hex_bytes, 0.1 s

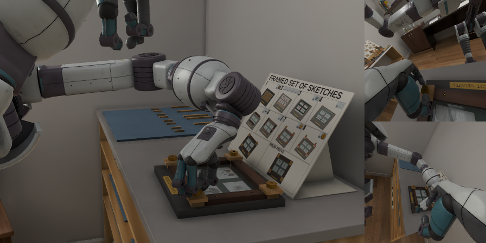R -95 44 682, 0 100 0, 38 0 93, 16, tips 24 32 133, 26 84 135, 8 55 93. L 36 381 844, -1 100 1, 67 0 74, 16, tips 24 -32 133, 25 -84 135, 9 -54 92. Base. Camera 427, 0 24 97, 100 0 0

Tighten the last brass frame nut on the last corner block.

800800800800800800DCB8008008008008008008008008007FC8107F47F27E65A0DC1800800800800800800800800800800800800
